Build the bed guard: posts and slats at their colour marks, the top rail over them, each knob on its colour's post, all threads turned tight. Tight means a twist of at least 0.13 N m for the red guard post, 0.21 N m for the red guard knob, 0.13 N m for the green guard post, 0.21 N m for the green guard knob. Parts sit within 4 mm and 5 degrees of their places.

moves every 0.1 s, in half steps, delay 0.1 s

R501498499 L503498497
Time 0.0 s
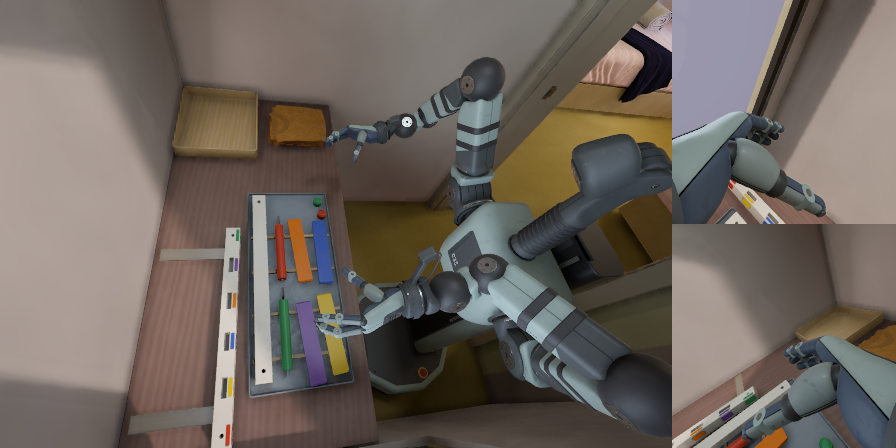C558 R536663410442534426424510564081t513490603i518589604m503590605r489590602e603593408 L524629293414526544546504589081t513510603i518411604m503411605r489410602e615591254

hold
Li501500500r500509501
L503500500m501500500r500536496
R504498498 Li502500500m502500500r502554473
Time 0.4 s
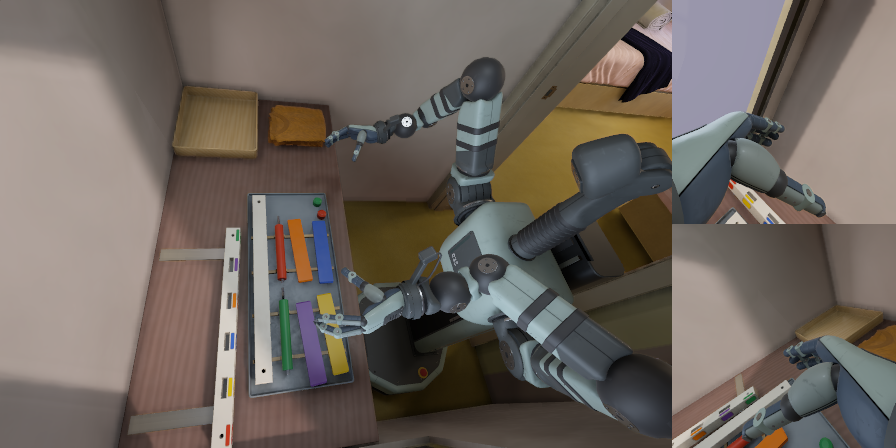C558 R535663410442534426424510564081t513490603i518589604m503590605r489590602e603592407 L524629292414526544546504588081t513510603i518411604m503411605r489416603e615591253

Lr502544457
Lr502521462
hold
hold
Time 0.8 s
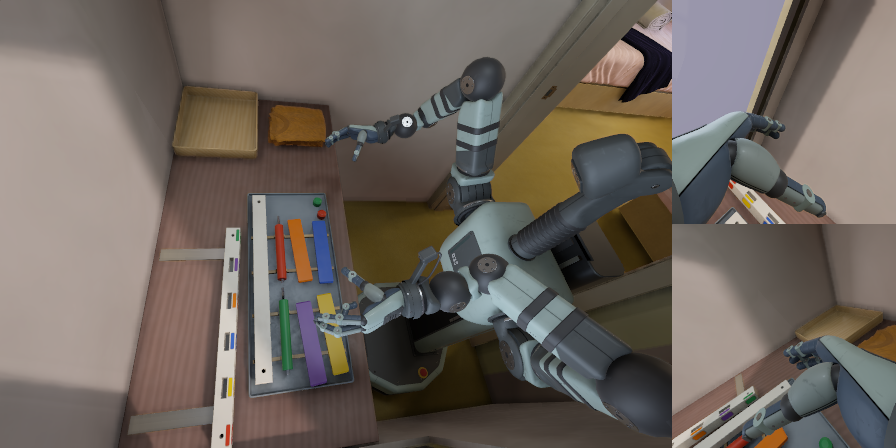C558 R536663410442534426424510564081t513490603i518589604m503590605r489590602e603592407 L524629293414526544546504588081t513510603i520411604m505411605r491467562e615591254

Lr500500496
Lr500499496
Ri501500500r500491501
Rm501500500r500464495
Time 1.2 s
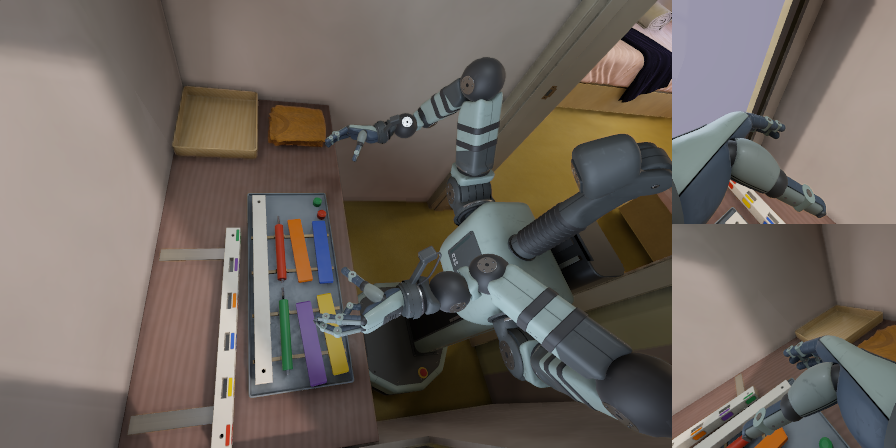C558 R536663410442534426424510564081t513490603i518589604m503590605r489590602e603592407 L524629293414526544546504588081t513511603i520411604m505411605r491466556e615591254

Ri502500500m502500500r502446473
Rr502456456
Rr502480460
hold
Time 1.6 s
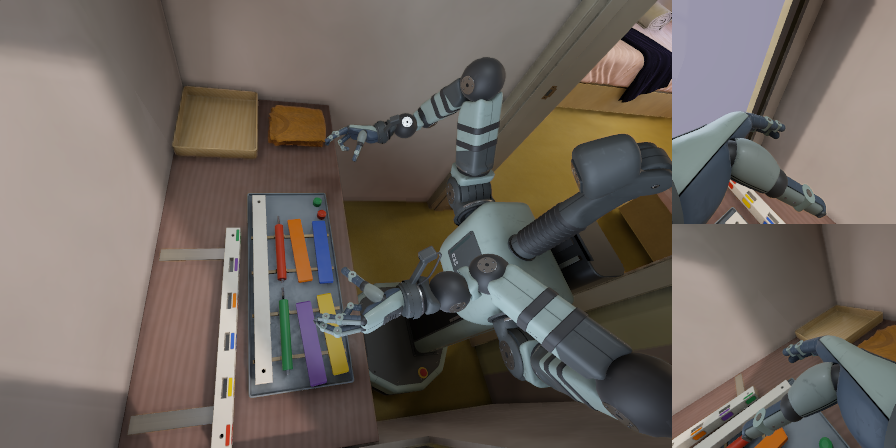C558 R536663410442534426424510564081t513490603i520589604m505590605r491534569e603592407 L524629293414526544546504588081t513511603i520411604m505411605r491466555e615591254

hold
Rr500500498
R501494499r500500499 L503494497
R501484499e497486500 L503482497e499484499
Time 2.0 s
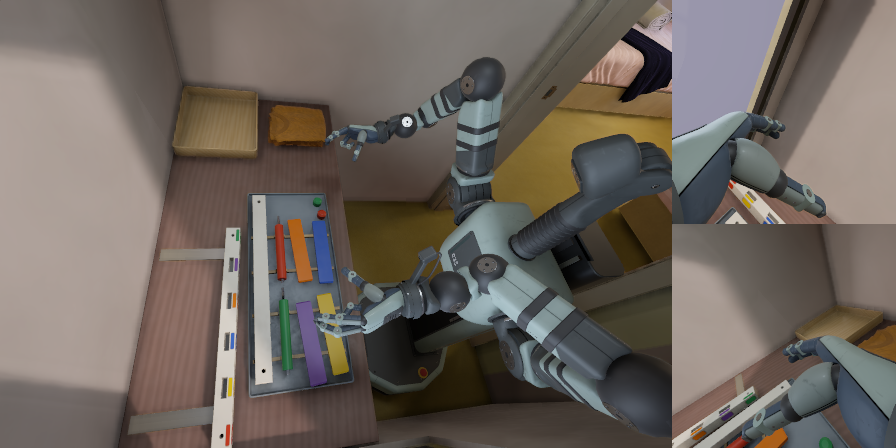C558 R536663410442534426424510564081t513489603i520589604m505590605r491534556e603592407 L524629293414526544546504588081t513511603i520411604m505411605r491466555e615591254

R503468497e497468503 L504468498e497468500
R504452498e500456500 L504454498e499456501
R504444498e504452490 L503446500e501456499
R503448500e501454493 L501448499e501458499
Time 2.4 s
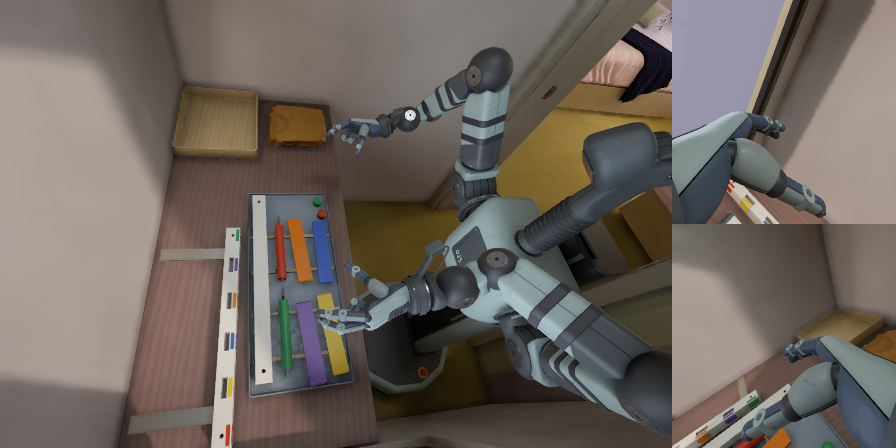C558 R536655410442534426424510564081t513489603i520589604m505590605r491534556e603587407 L524621293414526544546504588081t513511603i520411604m505411605r491466555e615585253

R501452499e500456497 L503452497e501458499
R501456499e497458500 L503458497e499458499
R503456497e497458500 L503458497e497458500
R504456498e497458500 L503456497e497458500
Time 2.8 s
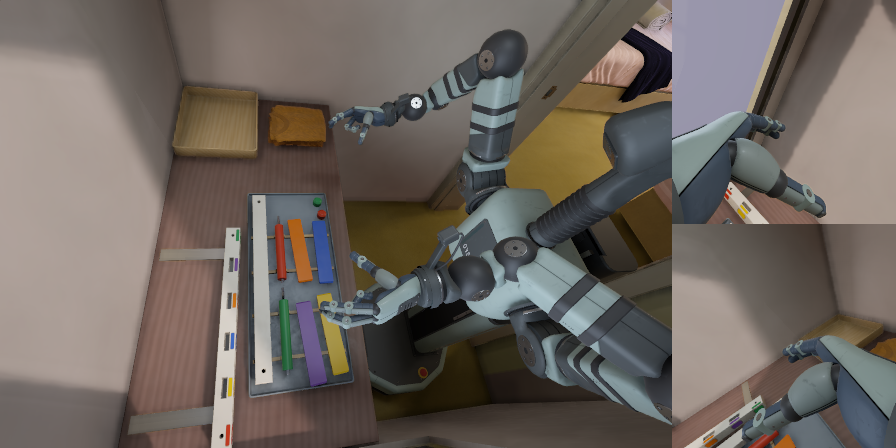C558 R535645410442534426424510564081t513489603i520589604m505590605r491534556e604577406 L524611293414526544546504588081t513511603i520411604m505411605r491466555e616576253

R503456500e499458501 L504456498e497458500
R501460499e497460503 L504458498e496458502
R503468497e493464510 L503468500e493458505
R503482497e493478510 L501484499e493472505
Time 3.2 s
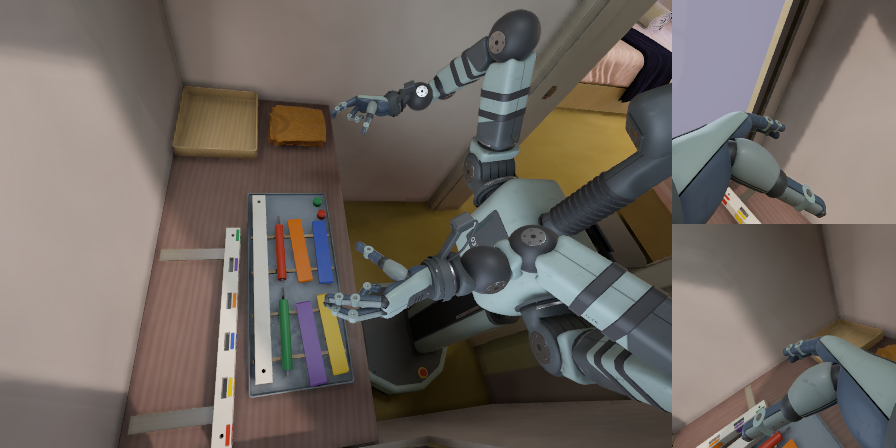C558 R535637410442534426424510564081t513489603i520589604m505590605r491534556e603568406 L525602293414526544546504589081t513511603i520411604m505411605r491466555e616567253

hold
hold
hold
R504496498
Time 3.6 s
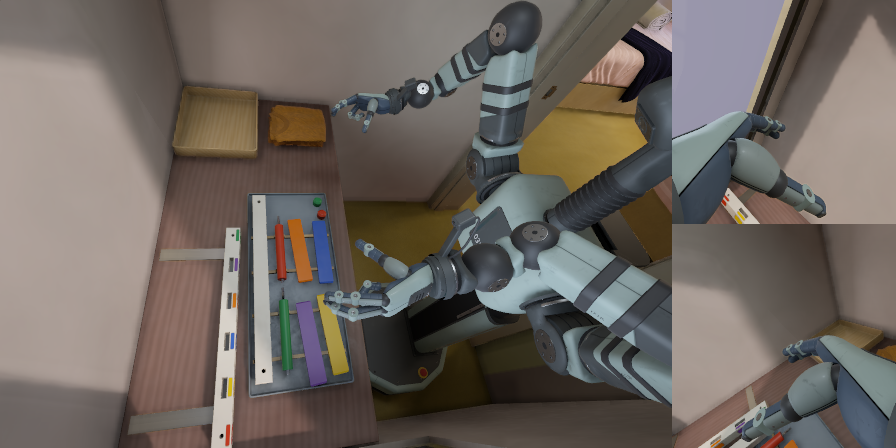C558 R535636410442534426424510564081t513489603i520589604m505590605r491534556e603565408 L524602293414526544546504588081t513511603i520411604m505411605r491466555e615564254

hold
B503495500
B509485500
B518471501
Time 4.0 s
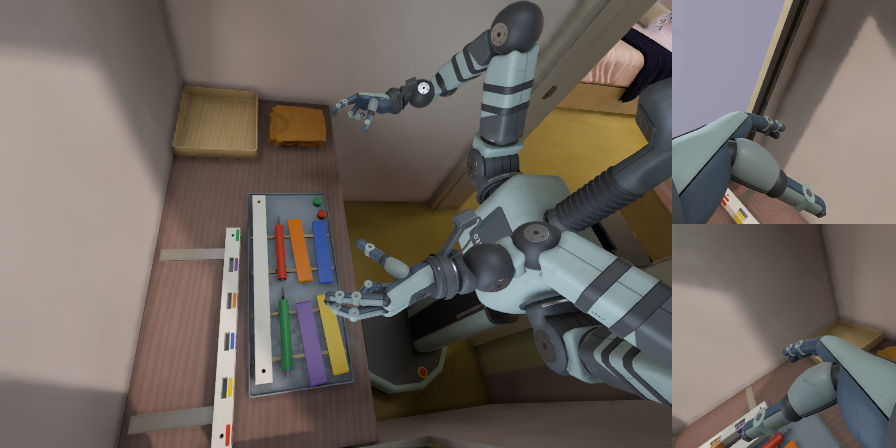C558 R535635411442534426424510564081t513489603i520589604m505590605r491534556e602565408 L524601293414526544546504588081t513511603i520411604m505411605r491466555e614564254

B525460501
B529453501
B531450501
B530452502
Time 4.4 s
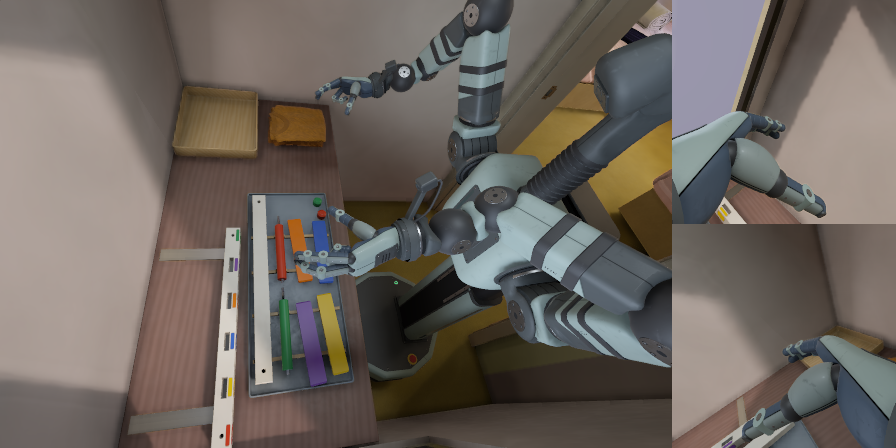C558 R522636427442534426424510564081t513489603i520589604m505590605r491534556e591565422 L511602309414526544546504589081t513511603i520411604m505411605r491466555e604564268

B525460502
B517471501
B509485500
hold
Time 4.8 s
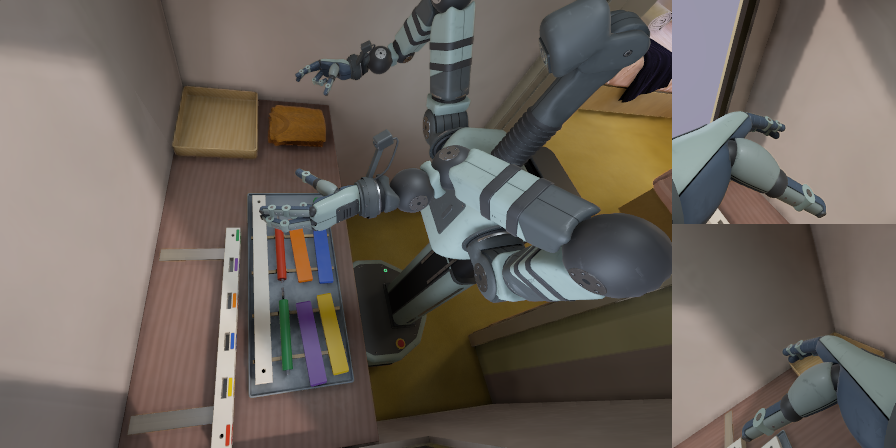C558 R510636442443534425423511563081t513489603i520589604m505590605r491534556e579565437 L499602324414527543546504589081t513511603i520411604m505411605r491466555e592564284

hold
hold
hold
hold
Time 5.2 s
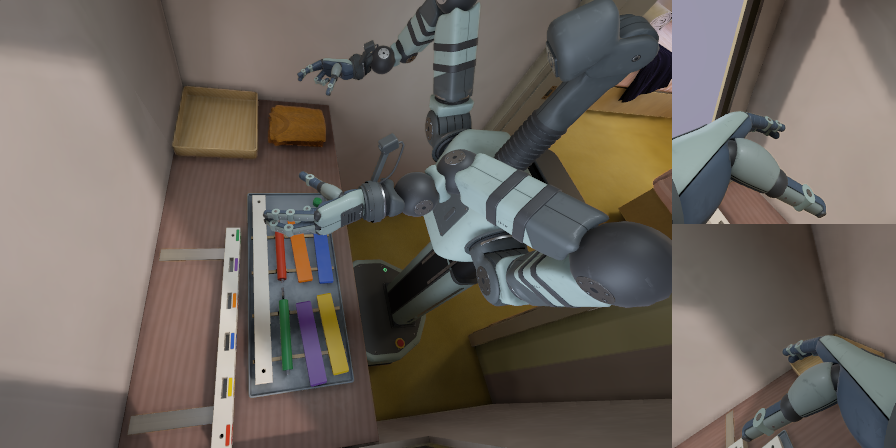C558 R512635440443534426423510564081t513489603i520589604m505590605r491534556e578565438 L501601322414526543546504589081t513511603i520411604m505411605r491466555e592564284

hold
hold
hold
hold
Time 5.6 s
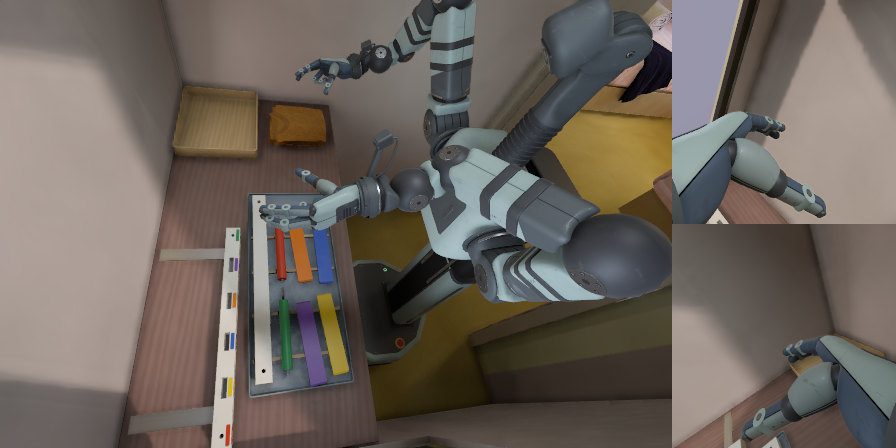C558 R510636441443534425424510564081t513489603i520589604m505590605r491534556e578565439 L500602324414526543546504589081t513511603i520411604m505411605r491466555e591564285

hold
R491514486504496501500t500502501i500495501m500498500 L503516503494504497500t500498501i500505501m500502500
R480530471510490501500t500505501i500492501m500494500 L503536506487506493500t500495501i500508501m500506500
R472542460514488499500t500508501i500490501m500491500 L504550504481508491500t500492501i500510501m500509500
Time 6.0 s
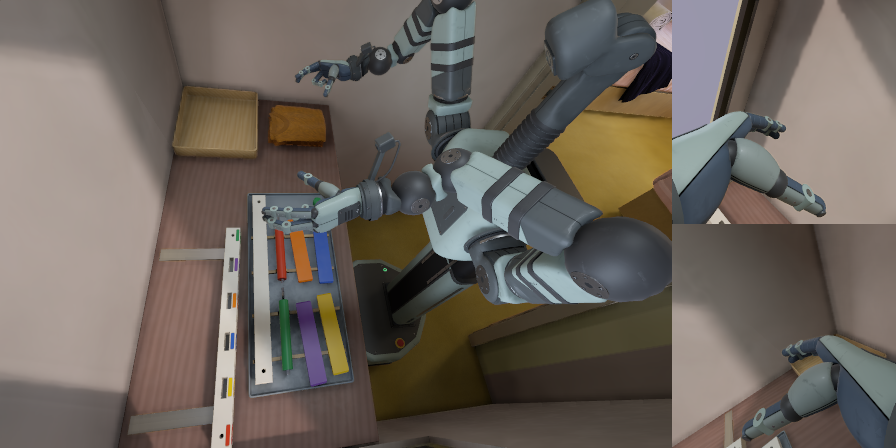C558 R510638439444535425422509562081t513490604i520586605m505589605r491534556e577566439 L501604324415528544547506588081t513510604i520414605m505412605r491466555e591564285

R466546452517486499500t500510501i500495500m500490500 L506554503480510489500t500490501i500510500m500510500
R462554441520482499500t500506500i500496500m500495500 L507564504475512488500t500489500i500511500m500511500
R461560434521480501500t500504500i500496500m500495500 L509574505471514487500t500489500i500509500m500511500
R456566432521480501500t500504500m500496500 L509582508470516486500t500491500i500504500m500505500
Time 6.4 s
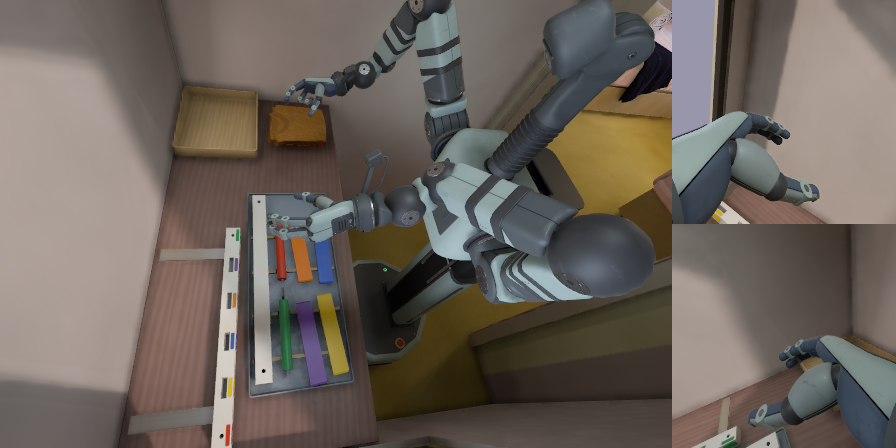C558 R502649428453545424415502553066t513500605i520578605m505579605r491534556e567571439 L501617325421542544555516582059t513497605i520428605m505424605r491466555e587565286

R454568432521480501500t500504500i500499500m500498500r500500499e425544463 L509586511470516486500t500496500i500502500m500505500
R454568432524478500500t500513500i500495500m500494499r500500498 L509586511468516484500m500501500
R455566431524478500500t500501500i500501500m500499500r501500500 L510586510468516484500t500491499i500506499m500506499r500500499e450524516
R454564432524480500500i501500500r500500501 L510584510468516484500t500498500i500501500m500502500r501500500
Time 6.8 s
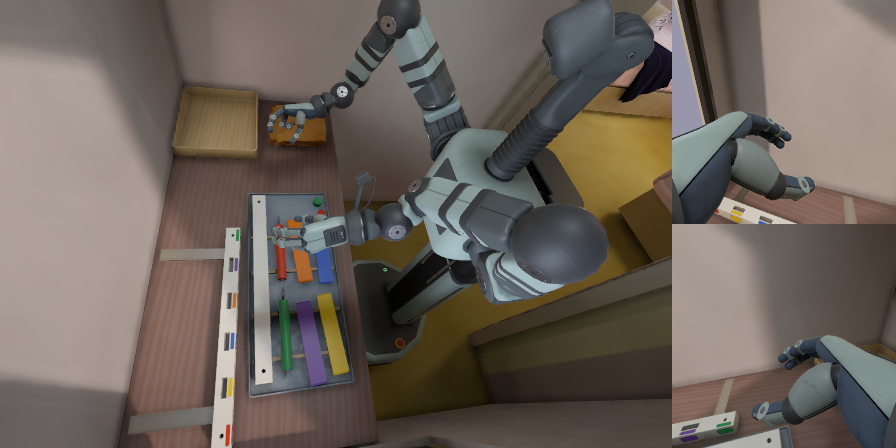C558 R492664414465557426408494539053t513508605i520573606m505574605r491534555e552580432 L503636327432560541566527570049t513491605i520431605m505430605r491466555e578568290

R455566431524480500500i500501500r500500501 L510586510467516486500t500491499i500504499m500506499r500500499
R455566431524480500500 L509584511467516486500t500503500i500498500m500499500r500500501
R454566432523478502500 L509584511468516484500
R454564432521478501500 L508584512468516484500
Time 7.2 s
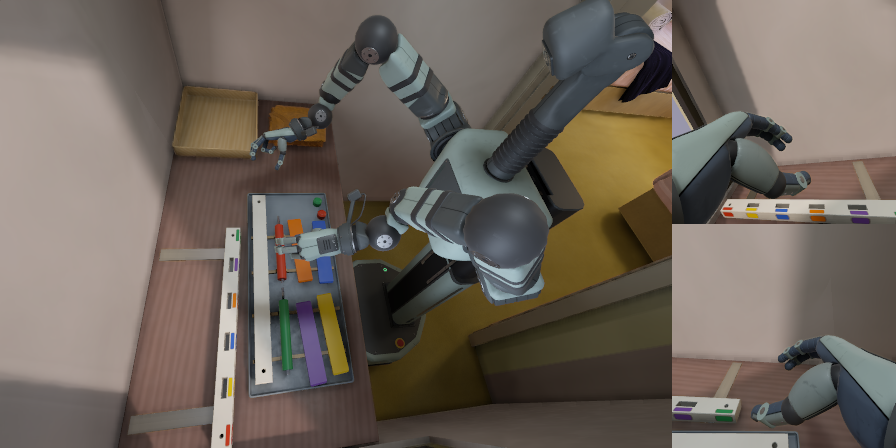C558 R484677401474567431404489525058t513504605i520575606m505575605r492534556e541589420 L504652329442574533576534556039t513485604i520434605m505434605r492466555e568573297

R454566432523480499500 L509586511468516484500
R455566431524480500500 L508588512468518484500
R455566434523480502500 L509586511470516486500e452554532
R456566435521482501500 L509582511470516486500e457556534
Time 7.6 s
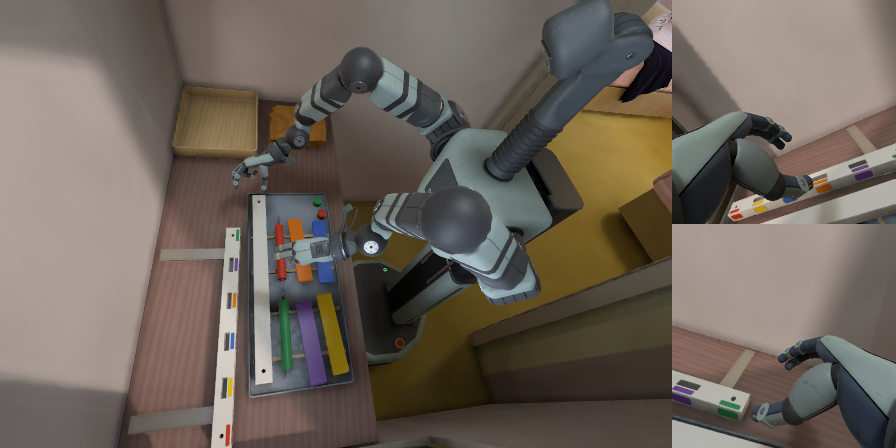C558 R473694385486579440401486505058t513504605i520574606m505575605r492534556e535600407 L506673332456588519586536536045t513490604i520432605m505432605r492466556e558582304

R459566438521482501500 L508578512470514486500e463554537
R468564443518486501500 L508566512475512488500
R476564453513490501500 L509552508480510492500
R484564461507494501500 L507544507484508494500
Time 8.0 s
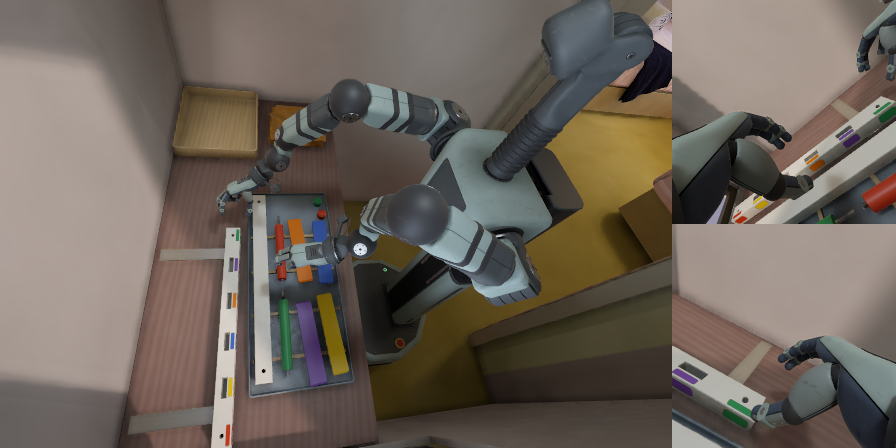C558 R465708373492586450401486492058t513504605i520574606m505575605r492534556e532612398 L507689334465594505592533520045t513490604i520432605m505432605r492466556e550592312

R490560469504496501500 L506538505487508493500
R496548477 L503522503491504495500
R499534486
R503518491
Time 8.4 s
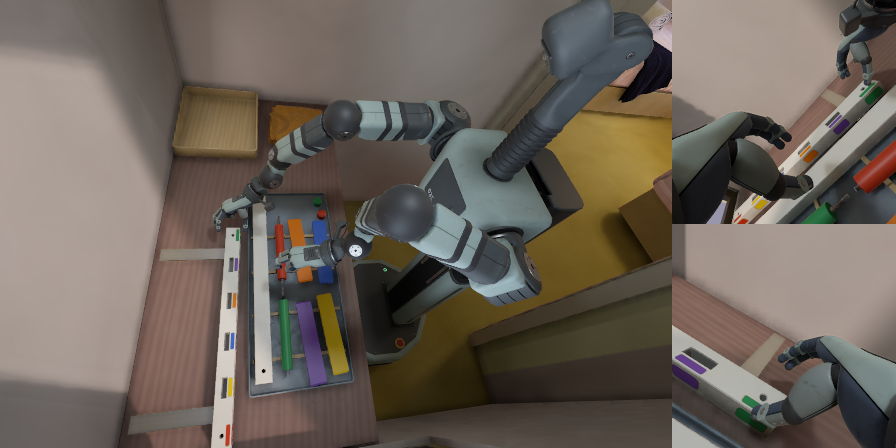C558 R462720367493587452402486489058t513504605i520574606m505575605r492534556e530625396 L508696334469595498594531513045t513490604i520432605m505432605r492466556e548598316

hold
R503498500
hold
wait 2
L506498500
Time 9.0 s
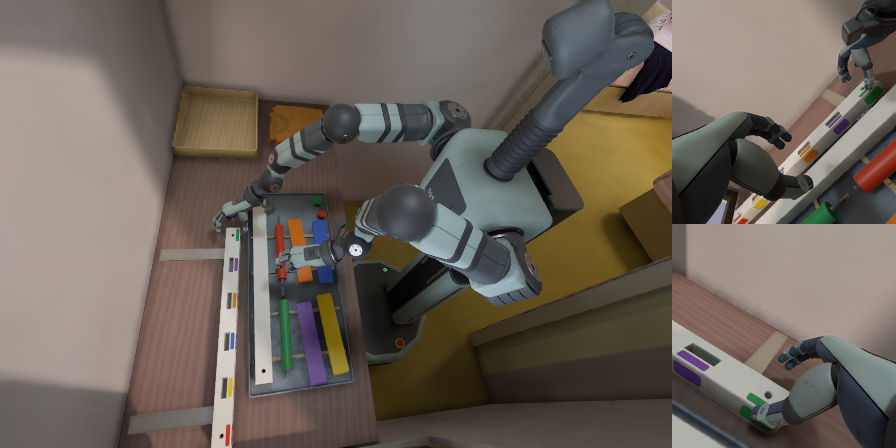C558 R463722367493587452402486489058t513504605i520574606m505575605r492534556e530627396 L508696334469595499594531514045t513490604i520432605m505432605r492466556e548597316

R504496501
hold
hold
hold
R505510491
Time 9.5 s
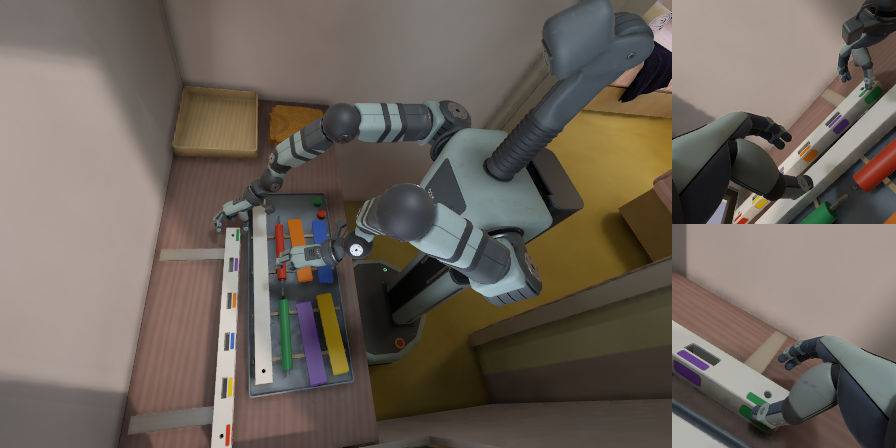C558 R463722367493587452402486489058t513504605i520574606m505575605r492534556e530627396 L508696334469595499594531514045t513490604i520432605m505432605r492466556e548597316

R506520484
R506528481497498500500
R504528484
R502528489
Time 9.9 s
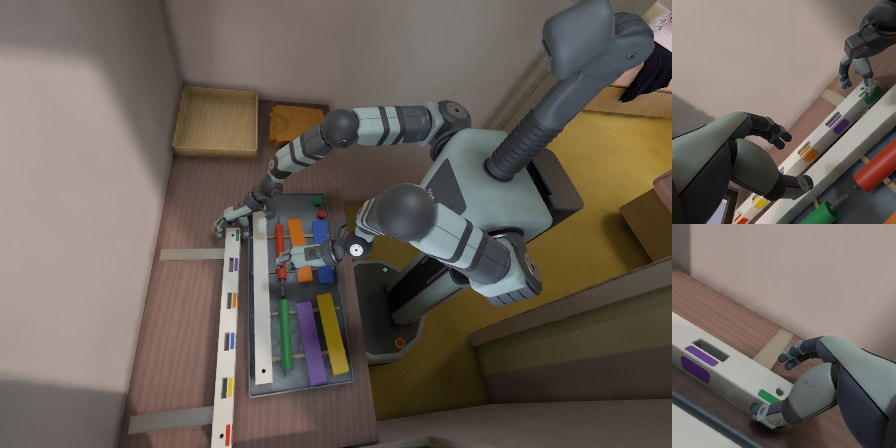C558 R463726364493587451402486489058t513504605i520574606m505575605r492534556e530630395 L508696334469595499594531514045t513490604i520432605m505432605r492466556e548597316

R501522490
R503512494
R503502497
hold
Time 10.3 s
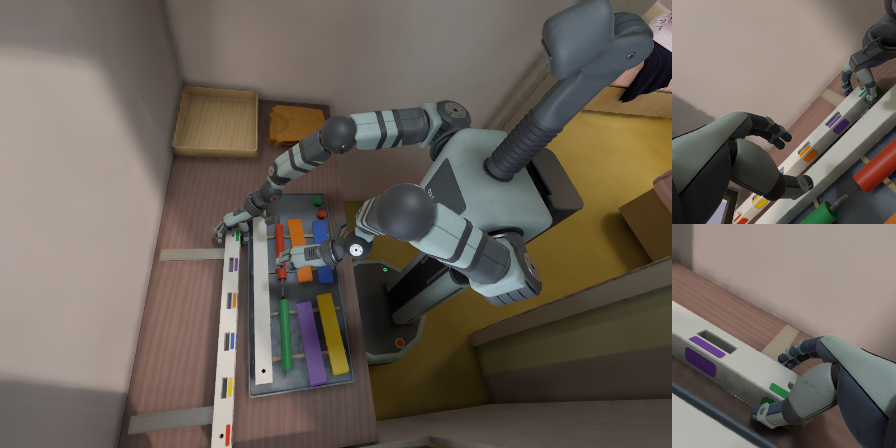C558 R463730362493587451402486489058t513504605i520574606m505575605r492534556e530636396 L508696334469595499594531514045t513490604i520432605m505432605r492466556e548597316

hold
Rt500503500i500497500m500497500 Lt500496500i500504500m500503500
R503500500t500505500i500496500m500495500 Li500501500m500501500
Ri500496500m500495500 Lt500488499i500505500m500505500r500500498
R503500500t500504500i500496500m500495500 L503498500t500498500i500502500m500502500r500501500
Rt500504500i500496500m500495500 Lt500495500i500504500m500503500r500500499
